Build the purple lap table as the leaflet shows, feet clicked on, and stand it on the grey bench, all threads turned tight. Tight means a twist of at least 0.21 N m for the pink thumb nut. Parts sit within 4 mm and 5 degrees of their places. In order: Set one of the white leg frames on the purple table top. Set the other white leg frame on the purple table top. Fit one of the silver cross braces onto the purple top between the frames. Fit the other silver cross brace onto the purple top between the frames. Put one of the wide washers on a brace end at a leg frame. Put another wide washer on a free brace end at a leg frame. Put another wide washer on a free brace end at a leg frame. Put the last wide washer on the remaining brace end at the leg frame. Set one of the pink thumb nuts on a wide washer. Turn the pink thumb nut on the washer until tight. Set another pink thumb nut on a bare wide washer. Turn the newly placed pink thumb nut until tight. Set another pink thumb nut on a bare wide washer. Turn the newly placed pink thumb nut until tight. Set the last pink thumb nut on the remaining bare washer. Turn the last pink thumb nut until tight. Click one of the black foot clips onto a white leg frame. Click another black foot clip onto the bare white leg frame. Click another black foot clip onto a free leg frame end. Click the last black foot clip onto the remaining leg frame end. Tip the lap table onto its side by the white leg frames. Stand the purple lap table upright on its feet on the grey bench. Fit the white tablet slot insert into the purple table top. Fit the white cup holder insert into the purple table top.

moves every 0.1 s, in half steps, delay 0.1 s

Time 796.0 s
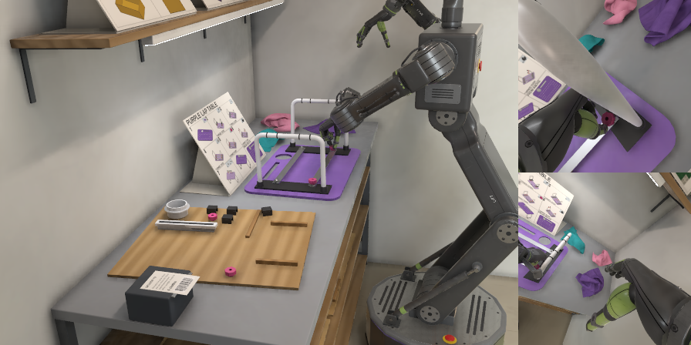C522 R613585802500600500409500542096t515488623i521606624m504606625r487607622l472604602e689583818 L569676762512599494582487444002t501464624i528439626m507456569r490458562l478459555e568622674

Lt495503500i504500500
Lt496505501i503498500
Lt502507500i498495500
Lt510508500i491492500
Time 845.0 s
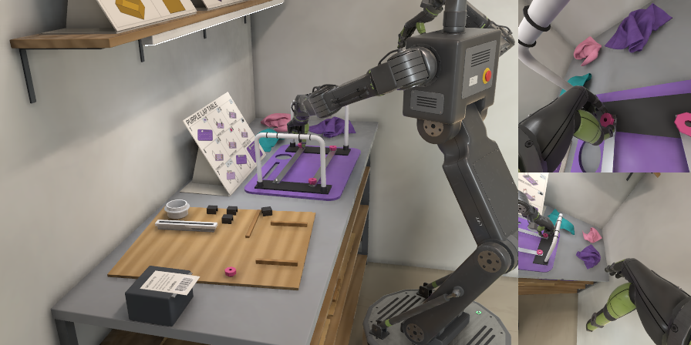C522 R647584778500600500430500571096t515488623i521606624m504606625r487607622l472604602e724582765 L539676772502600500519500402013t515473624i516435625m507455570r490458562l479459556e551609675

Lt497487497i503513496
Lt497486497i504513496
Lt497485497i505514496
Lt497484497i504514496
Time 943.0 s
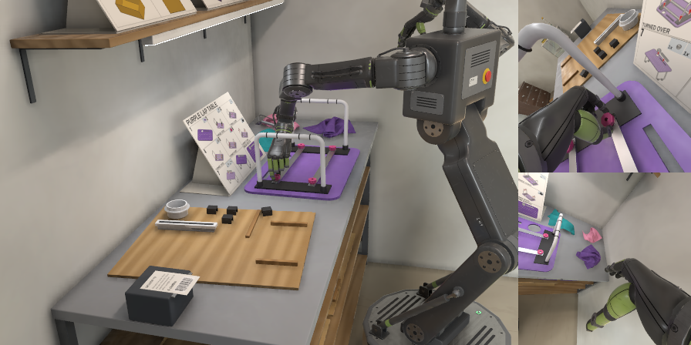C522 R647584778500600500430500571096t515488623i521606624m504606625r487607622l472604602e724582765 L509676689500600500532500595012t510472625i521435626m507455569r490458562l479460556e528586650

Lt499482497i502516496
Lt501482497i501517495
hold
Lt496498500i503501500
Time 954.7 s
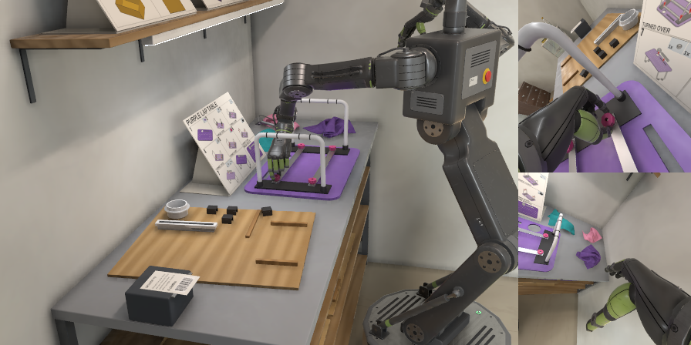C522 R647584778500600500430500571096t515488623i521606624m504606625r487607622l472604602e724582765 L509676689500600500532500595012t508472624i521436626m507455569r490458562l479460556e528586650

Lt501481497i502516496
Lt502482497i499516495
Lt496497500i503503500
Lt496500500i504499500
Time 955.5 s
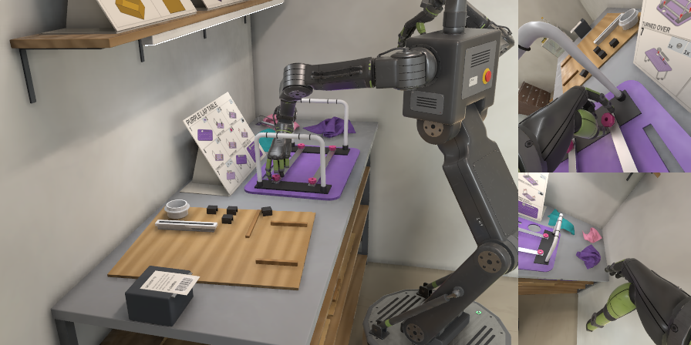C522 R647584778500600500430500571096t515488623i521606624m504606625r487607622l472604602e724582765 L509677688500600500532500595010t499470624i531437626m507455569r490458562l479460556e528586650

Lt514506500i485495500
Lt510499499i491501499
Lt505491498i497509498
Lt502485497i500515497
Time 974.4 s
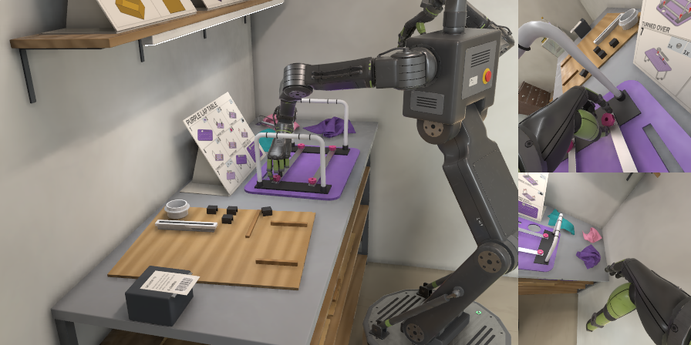C522 R647584778500600500430500571096t515488623i521606624m504606625r487607622l472604602e724582765 L510677689500600500532499595007t503469625i528439626m507455569r490458562l479460556e528586651

Lt495499500i504499500
Lt495501500
Lt500504500i499495500
Lt508507500i492493500
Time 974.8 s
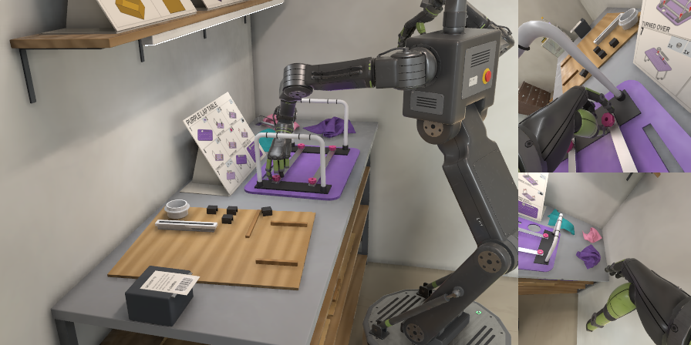C522 R647584778500600500430500571096t515488623i521606624m504606625r487607622l472604602e724582765 L509677688500600500532500595007t497469625i532439626m507455569r490458562l479460556e528586650

Lt515508500i487492500
Lt515506499i486495500
Lt510499499i491501499
Lt505491498i497509498
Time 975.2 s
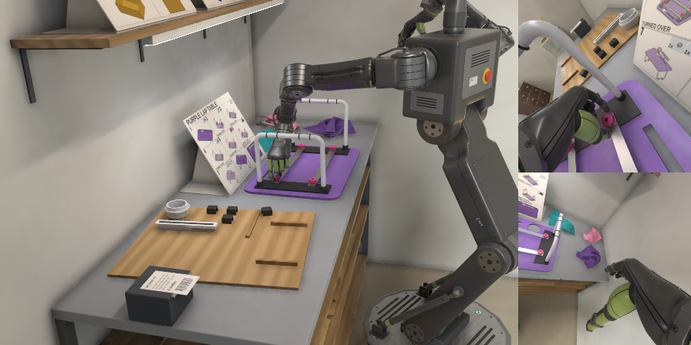C522 R647584778500600500430500571096t515488623i521606624m504606625r487607622l472604602e724582765 L509677688500600500532500595018t513476624i517430626m507455569r490458562l479460556e528586650

Lt502485497i501515497
Lt499485497i502515497
Lt498486497i502515497
Lt498485497i503515496
Lt498485497i504515496
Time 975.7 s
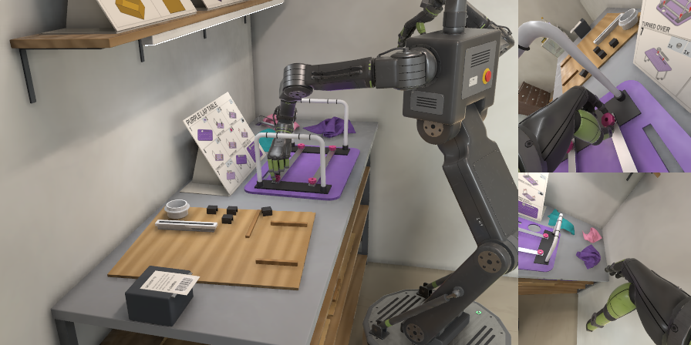C522 R647584778500600500430500571096t515488623i521606624m504606625r487607622l472604602e724582765 L509677689500600500532500595014t513473624i516434626m507455569r490458562l479460556e528586650

Lt497484497i504515496
Lt497483496i504516495
Lt497482497i503516496
Lt498481497i502517496
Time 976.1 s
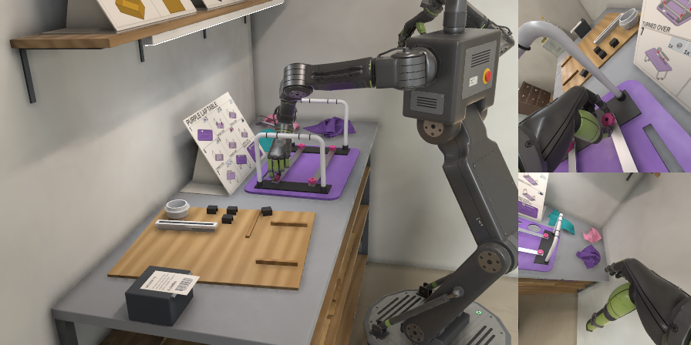C522 R647584778500600500430500571096t515488623i521606624m504606625r487607622l472604602e724582765 L510677689500600500532500595012t509472625i523436626m507455569r490458562l479460556e528586651

Lt499481497
Lt493494499i504504499
Lt492497498i504501499
Lt491498498i505499499
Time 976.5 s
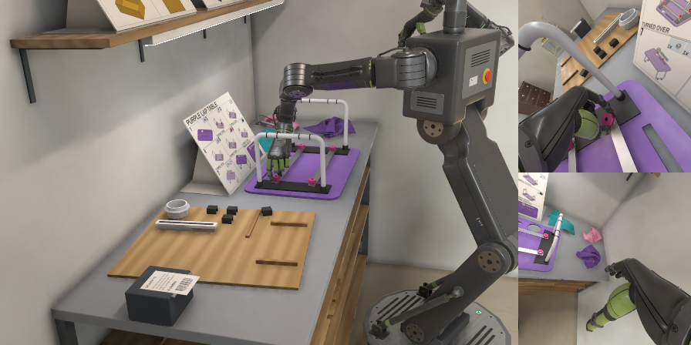C522 R647584778500600500430500571096t515488623i521606624m504606625r487607622l472604602e724582765 L509676689500600501532499595007t503470625i529440626m507455569r490458562l479460556e528586650

Lt497502500i501496500
Lt504506500i495493500
Lt512508500i488492500
Lt516507500i485494500
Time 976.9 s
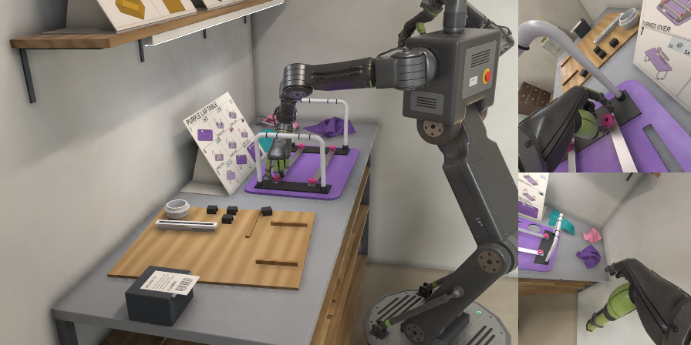C522 R647584778500600500430500571096t515488623i521606624m504606625r487607622l472604602e724583765 L509677688500600500532500595011t500471625i528435625m507455569r490458562l479460556e528586650

Lt512503500i489498500
Lt507495499i495506499
Lt503487498i500513498
Lt502484497i501516497
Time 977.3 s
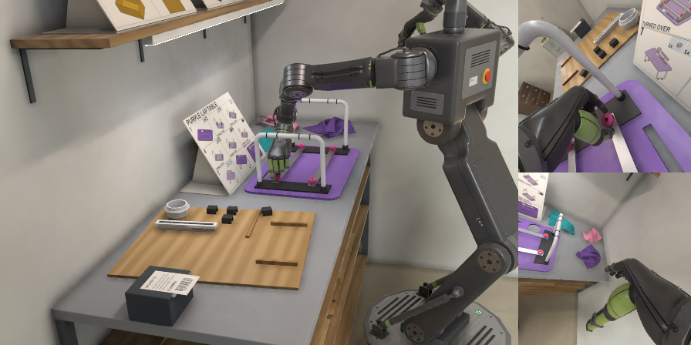C522 R647584778500600500430500571096t515488623i521606624m504606625r487607622l472604602e724582765 L509677689500600500532500595015t514474624i516433625m507455569r490458562l479460556e528586650

Lt498486497i502514497
Li503514496
Lt497486497i504514496
Lt497485497i505515496
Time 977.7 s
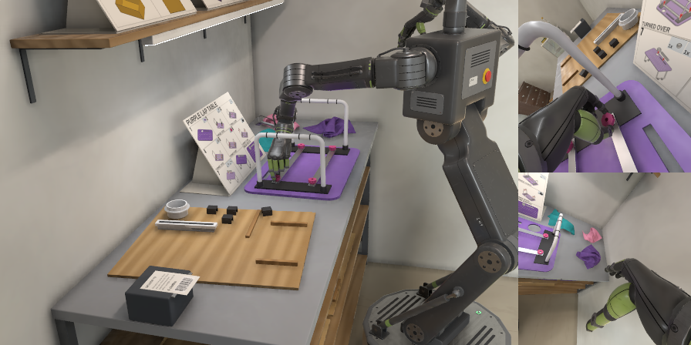C522 R647584778500600500430500571096t515488623i521606624m504606625r487607622l472604602e724582765 L509677689500600500532500595012t513472624i517435626m507455569r490458562l479460556e528586650

Lt496484497
Lt496483496i504516495
Lt495482496i502517495
Lt496482497i501517496
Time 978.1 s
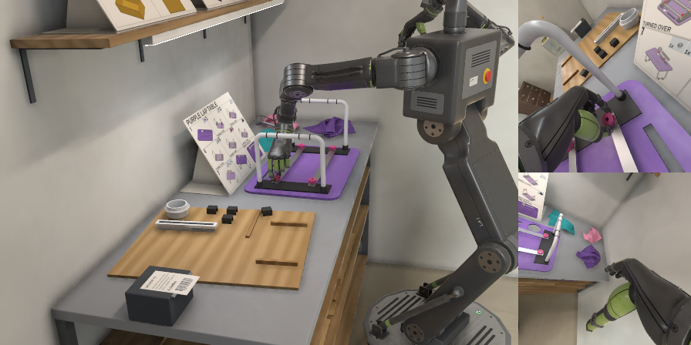C522 R647584778500600500430500571096t515488623i521606624m504606625r487607622l472604602e724583765 L510677689500600500532500595010t510471625i525436626m507455569r490458562l479460556e528586650

Lt497482497
Lt498487498i499512497
Lt494494498i502504498
Lt491499498i505497499
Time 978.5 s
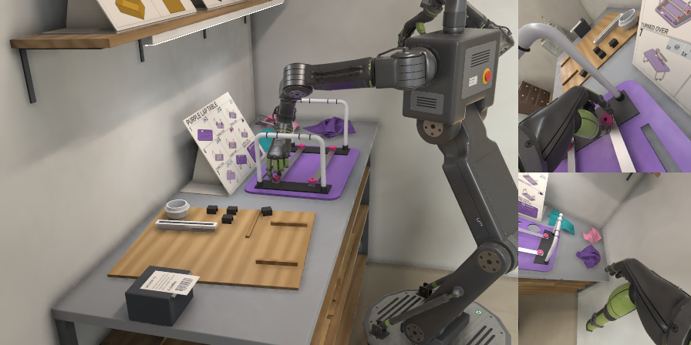C522 R647585778500600500430500571096t515488623i521606624m504606625r487607622l472604602e724583765 L509676689500600501532499595006t505469626i528441626m507455569r490458562l479460556e528586651

Lt492501499i503495500
Lt500505499i498492500
Lt510507500i490492501
Lt515507500i486493500
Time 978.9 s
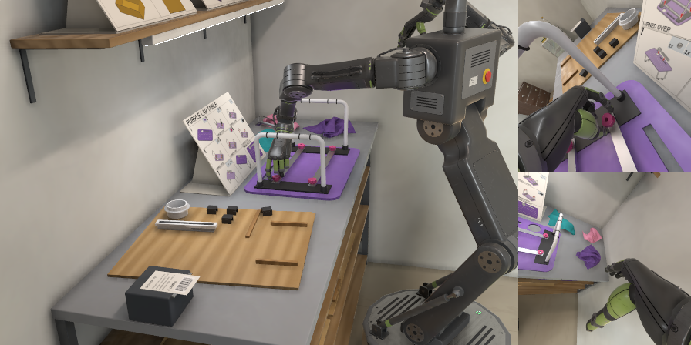C522 R647584778500600500430500571096t515488623i521606624m504606625r487607622l472604602e724582765 L509677688500600500532500595013t502472625i527434625m507455569r490458562l479460556e528586650

Lt499500500i501500500
Lt501500500i499500500m500501502r500500501
Lt506501500i496499500m499501505r500502503l500501503
Lr500502504
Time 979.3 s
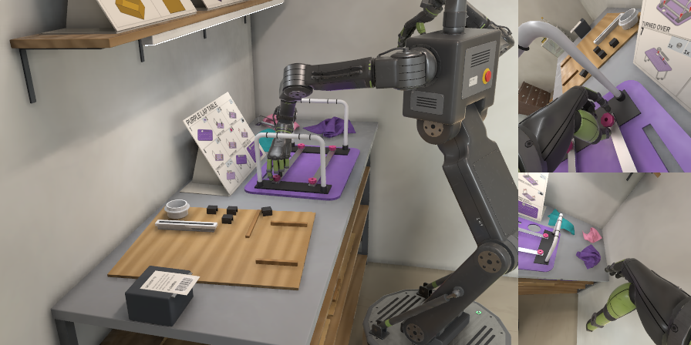C522 R647584778500600500430500571096t515488623i521606624m504606625r487607622l472604602e724583765 L509677689500600500532500595016t509475625i522431626m507456571r490459563l479460557e528586650

Lt506491500i493505500m500500504r500501503l500501503
L502500498t502493500i498510500
Lt500496500i499508500m500500501
Lt501487496i501512496m500500499r500500499l500500499
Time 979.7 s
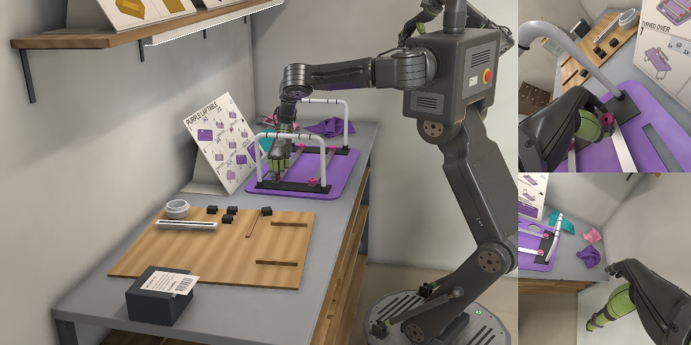C522 R647584778500600500430500571096t515488623i521606624m504606625r487607622l472604602e724582765 L510677689500600500532500595014t515473626i515433627m506456575r490460566l479461559e528586651

Lt503471489i504526489m500500497r500500497l500500498
L502502496500506500500t505458480i507537480l501500497
L502500496500512500500i507537480m500500497r500500497
L502498496500516500500t506458480i507539480m500500497r500500497l501499497
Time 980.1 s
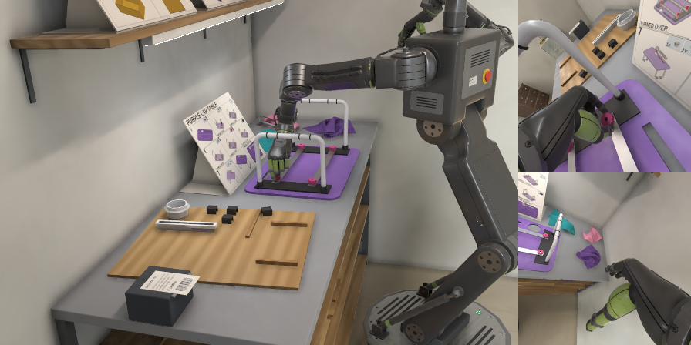C522 R647584778500600500430500571096t515488623i521606624m504606625r487607622l472604602e724582765 L510677689500600500537500593011t514471624i516434625m506456572r490460563l479461557e527586650

L500498496500518500500m500500497r500500497e497504490
L500498496500520500500m500500497r500500497l500500498
L500500496500522500500m500500497r500500497l500500498
L500500498500522500500
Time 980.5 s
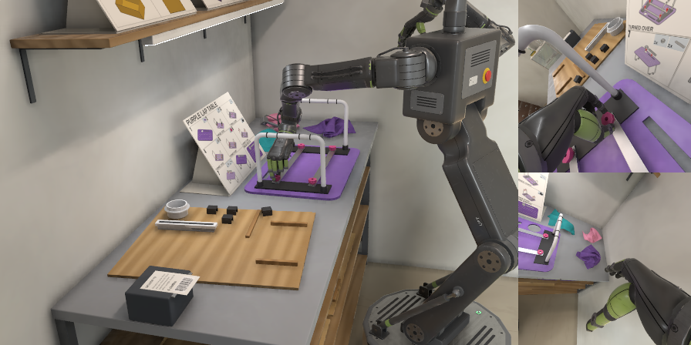C522 R647584778500600500430500571096t515488623i521606624m504606625r487607622l472604602e725582765 L510677689500600500551500586011t517471625i515435625m507456568r491460559l479460554e527585648

L498498498500520500500m500500497r499499498l500499498e496508484
L498498498500520500500
L498500498500520500500t500459480m500500497
L498500498500522500500t498460480r500499499l500499499
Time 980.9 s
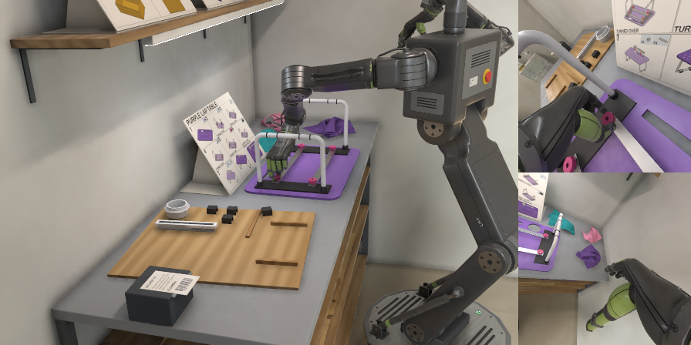C522 R647584778500600500430500571096t515488623i521606624m504606625r487607622l472604602e724583766 L510677688501600500563500578010t520470625i515434625m507456565r490459557l479459552e526586645

L496498498500522500500
L496498500500522500500
L496500500502520502500t496460480i508540479m500499499r500499499
L498498498502514502500e497506486
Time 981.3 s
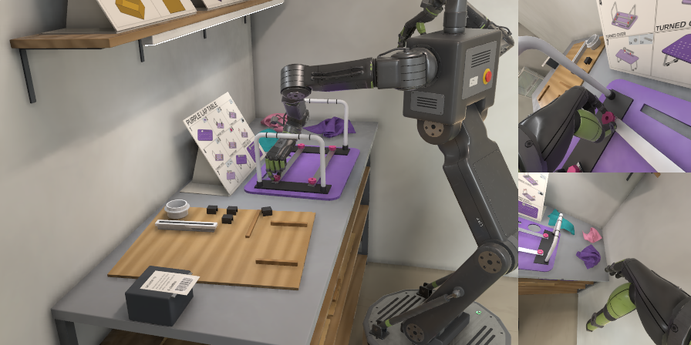C522 R647584778500600500430500571096t515488623i521606624m504606625r487607622l472604602e724583766 L510677688500600500574500567009t521469624i515434625m507456563r490459557l478459551e525585643

L498498498500510500500t494461481r500498499
L498500498500508500500
L498498500502508500500
L498498500500508500500t493461480e499506490
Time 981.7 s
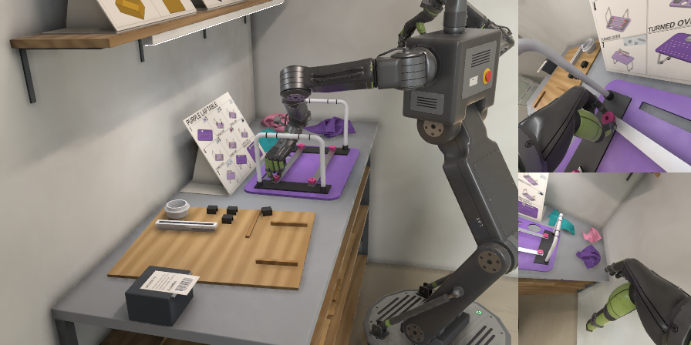C522 R647584778500600500430500571096t515488623i521606624m504606625r487607622l472604602e724583766 L510677688500600500578500563010t521469624i515434625m507455563r490457556l478459551e525586641

L498500498500508500500e499510490
L498500498502508500500
L500498498502508500500t492461480i508540478
L500498498500510500500
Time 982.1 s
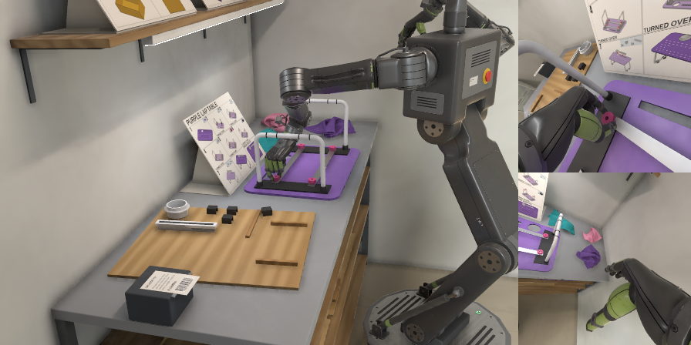C522 R647584778500600500430500571096t515488623i521606624m504606625r487607622l472604602e724582765 L510677688500600501581499559010t521469624i515434625m507455563r490457556l478459551e524587639

L498500498500510500500
L500498498500508500500t491461480
L500498498500508500500
L500500498500508500500
